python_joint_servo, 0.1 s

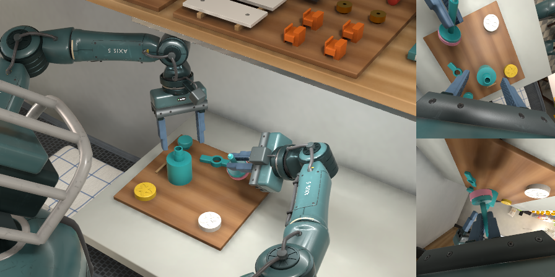R joints 98 14 -103 56 -14 66 59, 541 70 118, -25 86 -45, -69 -48 -53, 11. L joints 121 39 -114 85 -55 86 -69, 493 190 123, -8 -19 -98, -95 32 2, 70. Torso joints 294. Base. Camera -102 -718 1007, 46 63 -63, 80 -60 -1
right.servo_j([1.704, 0.250, -1.806, 0.978, -0.244, 1.158, 1.036])
right.gripper.move(0.011)
left.servo_j([2.116, 0.683, -1.990, 1.481, -0.955, 1.496, -1.197])
left.gripper.move(0.070)
torso.move(0.294)
base.move(0.000, 0.000, 0.000)

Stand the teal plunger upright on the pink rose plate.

right.servo_j([1.735, 0.226, -1.934, 0.977, -0.138, 1.097, 1.375])
right.gripper.move(0.000)
left.servo_j([2.171, 0.664, -2.059, 1.577, -1.069, 1.475, -1.038])
torso.move(0.292)
